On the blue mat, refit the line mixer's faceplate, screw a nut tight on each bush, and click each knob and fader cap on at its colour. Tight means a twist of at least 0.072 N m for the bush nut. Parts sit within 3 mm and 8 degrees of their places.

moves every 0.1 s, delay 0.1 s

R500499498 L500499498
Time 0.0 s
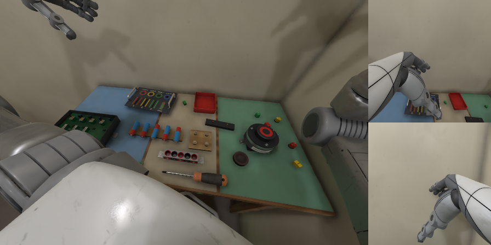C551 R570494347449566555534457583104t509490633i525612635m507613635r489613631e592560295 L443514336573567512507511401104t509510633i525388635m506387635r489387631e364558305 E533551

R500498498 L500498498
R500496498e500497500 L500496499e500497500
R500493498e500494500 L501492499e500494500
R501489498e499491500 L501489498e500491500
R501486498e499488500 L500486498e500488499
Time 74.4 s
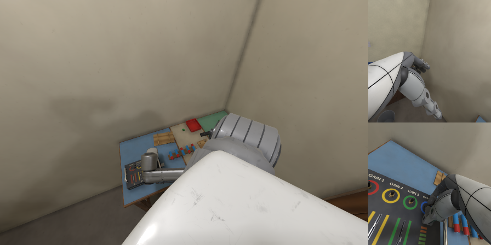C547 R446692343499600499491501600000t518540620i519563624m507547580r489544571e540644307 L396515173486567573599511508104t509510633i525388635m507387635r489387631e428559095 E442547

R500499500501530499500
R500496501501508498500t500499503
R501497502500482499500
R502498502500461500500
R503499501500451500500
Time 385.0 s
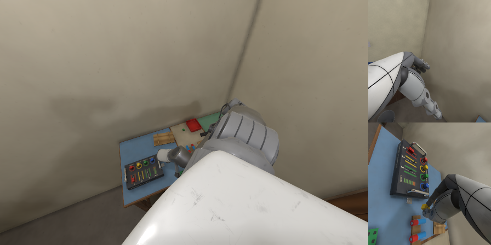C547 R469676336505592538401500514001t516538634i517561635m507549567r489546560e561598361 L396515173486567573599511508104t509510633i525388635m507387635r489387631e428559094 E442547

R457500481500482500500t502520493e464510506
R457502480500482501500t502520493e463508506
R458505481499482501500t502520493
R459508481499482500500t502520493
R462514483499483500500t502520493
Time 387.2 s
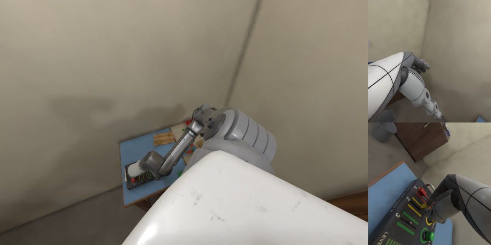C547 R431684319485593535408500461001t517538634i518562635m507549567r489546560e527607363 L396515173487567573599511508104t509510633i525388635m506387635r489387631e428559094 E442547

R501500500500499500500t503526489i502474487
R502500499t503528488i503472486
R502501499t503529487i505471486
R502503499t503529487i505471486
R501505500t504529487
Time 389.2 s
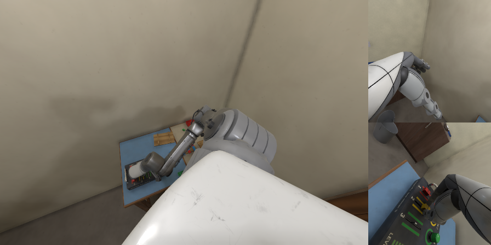C547 R432688319485593534408500460004t516536634i517563636m507549567r489546560e527609361 L396515173487567573599511508104t509510633i525388635m507387635r489387631e428559094 E442547

R502492501t499496500i499506500m500500502r500499502
R503492501r500499505
R503495501t500498501m500498507r500497507
Rm499498509r500498507
R502499501r500499505
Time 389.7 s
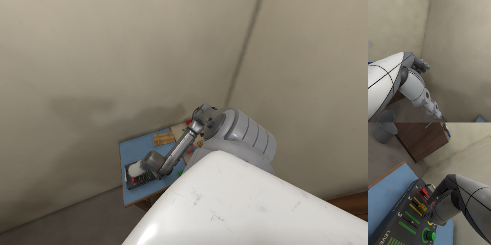C547 R432685319485593534408500460010t515532634i517569636m507547572r489544566e527607363 L396515173487567573599511508104t509510633i525388635m507387635r489387631e428559094 E442547

Rm499501504r500500503
Rt500502500i500499500m500500504r500500502
R501499501497500499500t501505500i500495500m500500503
R500498502492500497500t501506500i500494500
R500498503489500496500t501505500i501494500
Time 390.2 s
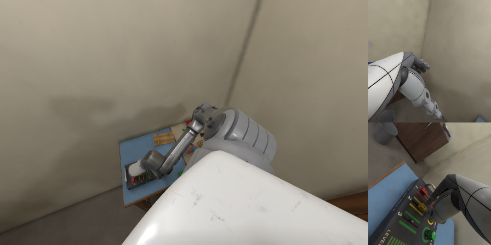C547 R432685320487594531408500460005t516535635i517567636m507547580r489543571e527606364 L396515173487567573599511508104t509510633i525388635m507387635r489387631e428559094 E442547

R500499503488500495500t501505500i501494500
R500499503488500495500t501505500i501494500
R500499502488500495500t501505500i501494500
R500499502488500495500t501505500i501495500
R501499503488500495500t501505499i501493498
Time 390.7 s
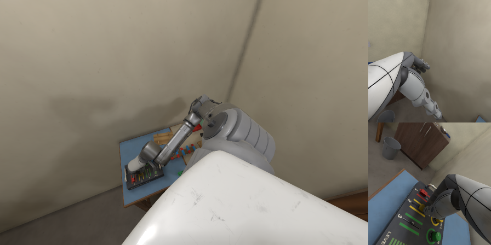C547 R432685320496599509408500460000t517543635i518558636m507547580r489543571e524598369 L396515173487567573599511508104t509510633i525388635m507387635r489387631e428559094 E442547

R501500502492500497500t502516494i503483493m500500497r500501498
Rt501510497i501491497r500500497
R501502500t501503499i499501500m500500496r500500497
R501504500i498502500m500500499r500500499
R501505500t500503499i499502500m500500501r500500501
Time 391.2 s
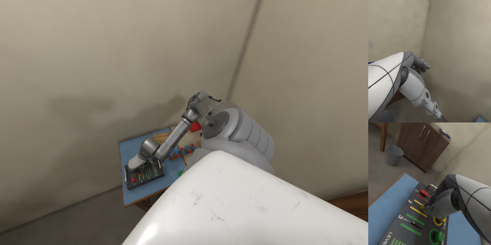C547 R432686320500600500408500460000t517542635i519554635m507547577r489543568e522594371 L396515173487567573599511508104t509510633i525388635m507387635r489387631e428559094 E442547

R502506501t502512496i501493497m500500502r500500502
R502508501t502513497m500500501r500500501
R502510501m500500499r500500499
R502512502500500499500i501493498
R503514502t502514496
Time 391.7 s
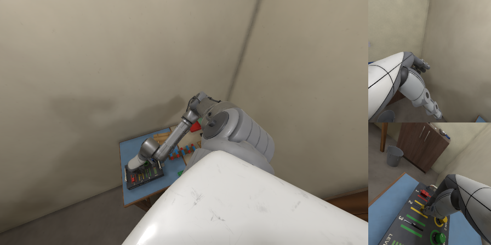C547 R431686320499600500409499460000t517540636i519551634m507547577r489543569e521596371 L396515173487567573599511508104t509510633i525388635m507387635r489387631e428559095 E442547

R503515502t502515496m500500499r500501499
R504516502t502514496
R500501502500500500500t502514496
hold
Rt502513496
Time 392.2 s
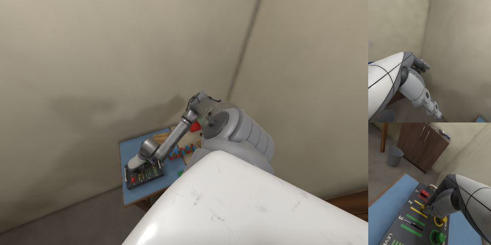C547 R431686320499600499409499460000t517542636i519554635m507547576r489544568e521595371 L396515173486567573599511508104t509510633i525388635m506387635r489387631e428559094 E442547

Rt501505499i499500500m500500501r500500501
R501501499t502512496i501492497
Rt501506498i500498499
R501500499i500499499r500499501
R502497499500500499500t500500499i499505501m500500501r500499501 L501500501
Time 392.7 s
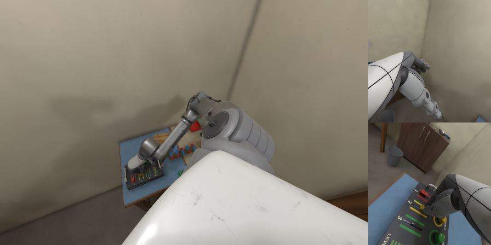C547 R431686320499600499409499460000t517542635i518555635m507547577r489544568e521595371 L396515173486567573599511508104t509510633i525388635m507387635r489387631e428559094 E442547

R503492498501500499500t499492499i499512501m500500503r500499502
R503487499t498487499i498515500r500500502
R507485507501499501500i499511499
R519490524503497502500
R529496537505495503500
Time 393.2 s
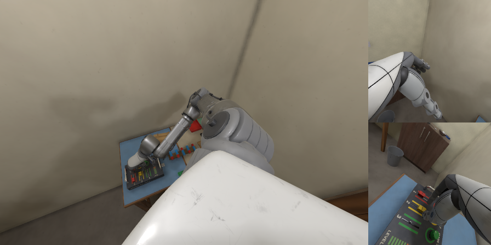C547 R434681322499600501409500458011t515531634i517570635m507547580r489543571e523591373 L396515173487567573599511508104t509510633i525388635m507387635r489387631e429559094 E442547

R533498543506494503500
R533499545506493503500
R532499543506493503500
R531499543507493504500
R532500544507493504500
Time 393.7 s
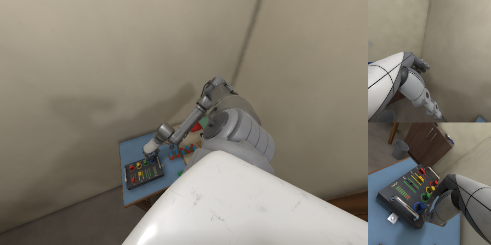C547 R450680346492599512415500448012t515530634i517570635m507547580r489544571e538578376 L396515173487567573599511508104t509510633i525388635m507387635r489387631e428559094 E442547

R533501543506493504500
R533500543506493505500
R532500543507494505500
R532501543507494505500
R532501543506493505500
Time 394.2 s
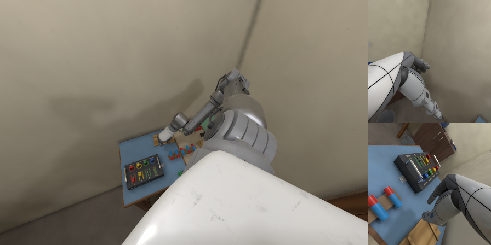C547 R466680370481595523422499437012t515530634i517571635m507547580r489544571e554570375 L396515173487567573599511508104t509510633i525388635m507387635r489387631e428559094 E442547

R532500543506493505500
R532502542506493505500
R532504542506493505500
R532507543506494506500
R531512541506494505500
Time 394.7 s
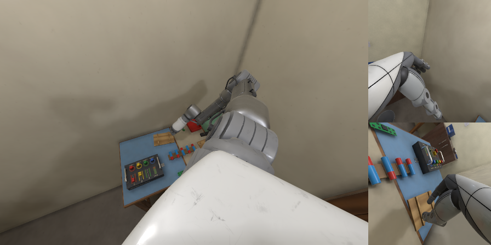C547 R483681395468590529432499427012t515530634i517571635m507547580r489544571e563570372 L396515173487567573599511508104t509510633i525388635m507387635r489387631e428559094 E442547

R529516539505494505500
R526518536505495505500
R522516530504496503500
R515510518503498502500
R507504508
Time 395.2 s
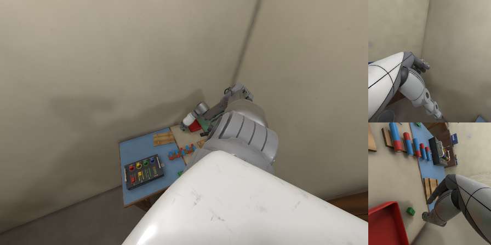C547 R496689414457584532440499420012t515530634i517571635m507547580r489544571e560582368 L396515173487567573599511508104t509510633i525388635m507387635r489387631e428559093 E442547

hold
hold
hold
hold
hold
hold
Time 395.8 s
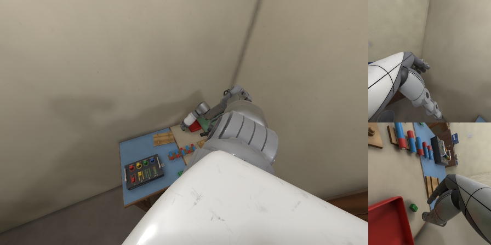C547 R497690415456584533439500420012t515530634i517571635m507547580r489544571e559585368 L396515173486567573599511508104t509510633i525388635m507387635r489387631e428559094 E442547

R500499499
hold
R500499499
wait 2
R501508499500499500500
R502516500
R501518500500499500500
R501516500
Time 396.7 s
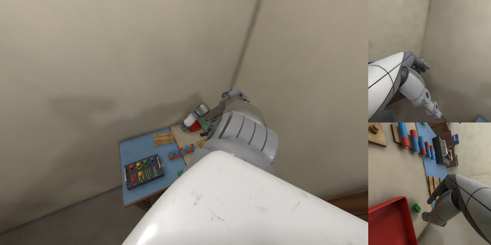C547 R497693415456584532440500420012t515530634i517571635m507547580r489544571e557589367 L396515173486567573599511508104t509510633i525388635m507387635r489387631e428559094 E442547

R501513499
R501508499
R501503499
hold
hold
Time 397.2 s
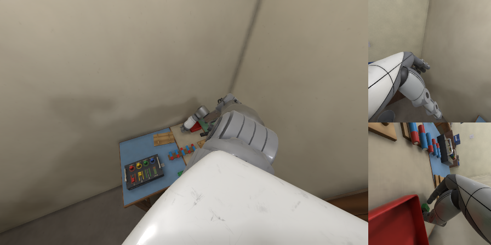C547 R497700415456584532441500420012t515530634i517571635m507547580r489544571e553595365 L396515173486567573599511508104t509510633i525388635m506387635r489387631e428559094 E442547

Rt500501500
Rt501505500i500497500
R501500500
Ri500496500
Rt500503500i500496500
Rt500503500i500496500
Rt500503500i500496500
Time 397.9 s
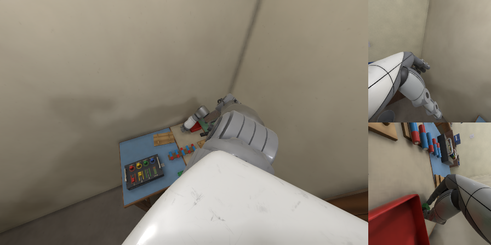C547 R497700416456584532441500420005t516535634i517566635m507547580r489544571e553596365 L396515173486567573599511508104t509510633i525388635m507387635r489387631e428559094 E442547

Rt500503500i500496500
Ri500497499
Rt501510497i502490497m500500498r500500498
Rt502518493i503483493m500500496r500500497
Rt502520492i503481492r500500497
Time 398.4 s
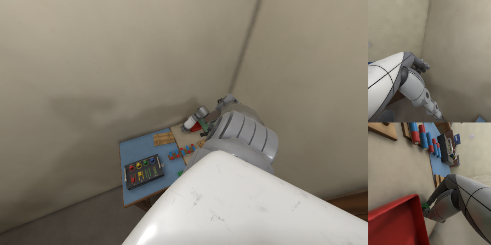C547 R497700416456584532441500420001t516538634i517563635m507547579r489544570e553596365 L396515173486567573599511508104t509510633i525388635m507387635r489387631e428559094 E442547

Rt502520493i504480492m500500497r500500497
R500497499t502520493m500500497r500500497
R500494499t502520493m500500497r500500497
R501488499t502519493m500500497r500501497
R501481500t502519493m500500497r500501497
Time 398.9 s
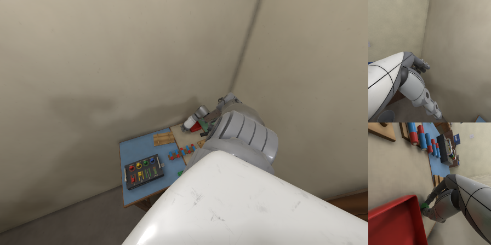C547 R497698415456584532441500420000t517540634i522562635m507547574r489544565e554594366 L396515173487567573599511508104t509510633i525388635m507387635r489387631e428559094 E442547

R501476500t502519493i499480491m500500497r500501497
R500475499
R500483499t503519493m500501497r500501498
hold
hold
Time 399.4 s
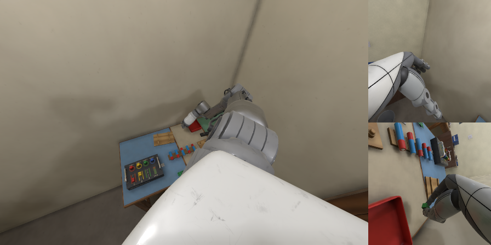C547 R497688416456584532440500420000t517539634i518562635m507548569r489545561e560584368 L396515173486567573599511508104t509510633i525388635m506387635r489387631e428559094 E442547

hold
R492485485500503500500
R483471469500505500500
R479469460500506500500
R477476457500506501500
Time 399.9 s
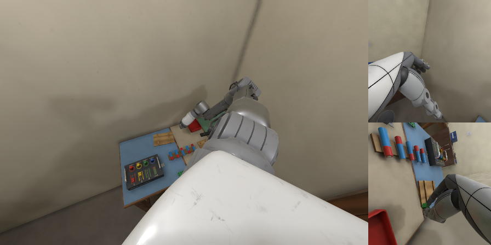C547 R493681407458584535436500423000t517539634i518562635m507548568r489546561e565576368 L396515173486567573599511508104t509510633i525388635m507387635r489387631e428559093 E442547

R476485457500506501500
R475493456500507500500
R474497454500507501500
R474499454500506501500
R474499453500507501500
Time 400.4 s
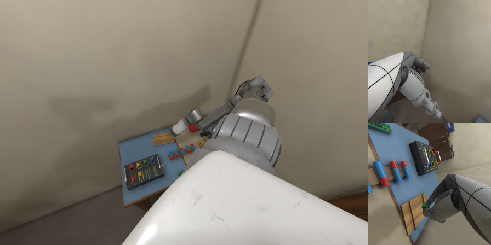C547 R479676383463584540427500432000t517539634i518562635m507548568r489546561e575573365 L396515173487567573599511508104t509510633i525388635m507387635r489387631e428559094 E442547

R474499453500507501500
R474499453500507500500
R474499454500507500500
R474499454500507501500
R474499454500507501500
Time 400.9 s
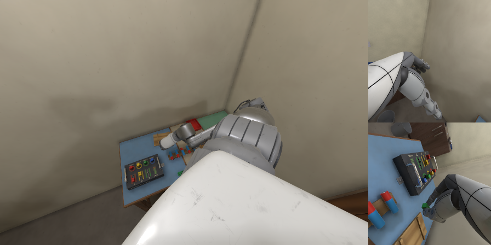C547 R465676358469584544418500442000t517539634i518562635m507548568r489546561e578592355 L396515173487567573599511508104t509510633i525388635m507387635r489387631e428559094 E442547

R474500454500507500500
R474501454500507500500e483548467
R474505454500507500500e480548462
R476509456500506500500t505520492i503481492r500501499e477545460
R478514461500506500500
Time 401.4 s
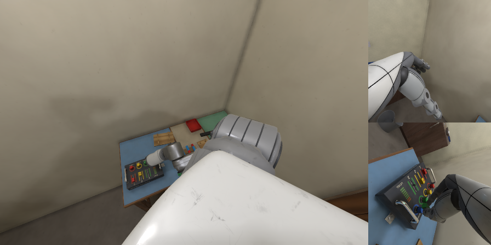C547 R451678333475584548411500454000t517539634i518562635m507548568r489546561e570619338 L396515173487567573599511508104t509510633i525388635m507387635r489387631e428559094 E442547

R481517466500505500500
R488513477500503501500t505519493i500480492
R495507489t505519493i500479491
Rt506519493
R501500500t506519493i503480492
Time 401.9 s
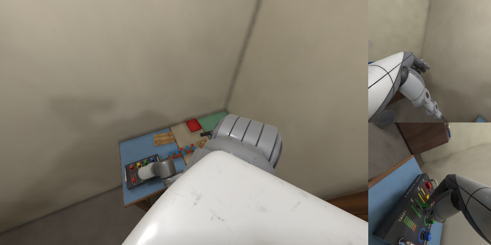C547 R444684321478584550408500460000t517540634i518563635m507548568r489547560e562633321 L396515173487567573599511508104t509510633i525388635m507387635r489387631e428559094 E442547

Rt506519493
Rt506519493
Rt506519493
Rt506519493i501479491
Rt506519493
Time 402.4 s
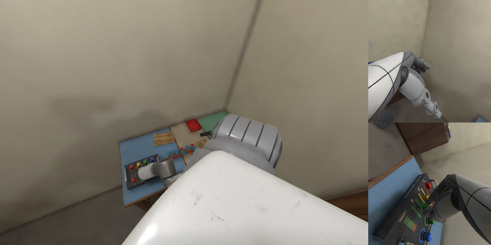C547 R443684320478584550409500460000t517540634i519563635m507548568r489547560e562633321 L396515173487567573599511508104t509510633i525388635m507387635r489387631e428559094 E442547

Rt506519493i502480492
R502500501t506519493
R502500502t506519493
Rt506519493
Rt506519493
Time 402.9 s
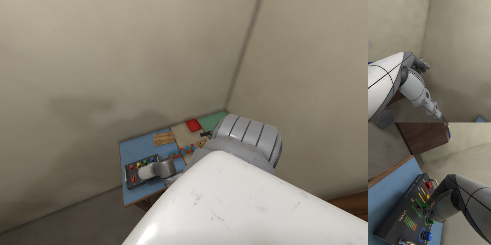C547 R444684321478584550409500460000t517539634i517563635m507548568r489547560e562633321 L396515173487567573599511508104t509510633i525388635m506387635r489387631e428559094 E442547

Rt506519493
Rt506519493
R501500500500501500500t507526489i505474488
R501502500500502500500t507528488i506472487
R501504500t507529487i506471486
R501505500t507528487
R501505500t507528487
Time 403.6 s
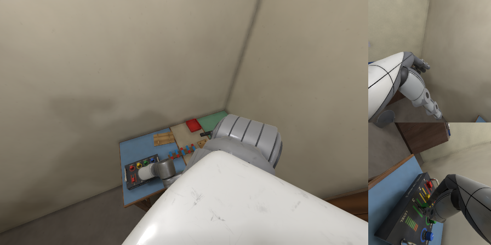C547 R443685321479584550408500461000t517540634i517563635m507548568r489547560e562634319 L396515173487567573599511508104t509510633i525388635m507387635r489387631e428559094 E442547

R501505500t507528487
R501505500t507528488
R502504500
R502504500
R501503501
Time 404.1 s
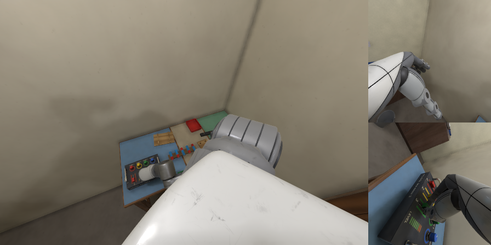C547 R444688320479584550408500461000t517540634i517563635m507548568r489547560e562634318 L396515173487567573599511508104t509510633i525388635m507387635r489387631e428559094 E442547

hold
hold
Rt505519493i504480492
Rt501504499i501495499
Rt500499500i499500500
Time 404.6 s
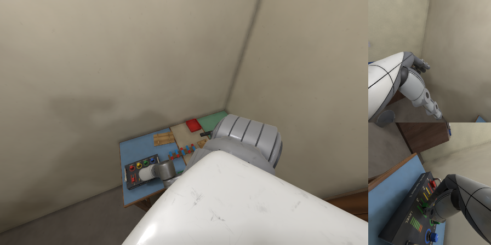C547 R443688321479584550408500461000t517540634i518563635m507548568r489547560e561634318 L396515173487567573599511508104t509510633i525388635m507387635r489387631e428559094 E442547

R502500500i499501500
Rt500500499
Rt500500499i500500499
Rt499497500i499503499
Rt499494500i499505499m500500502r500498504
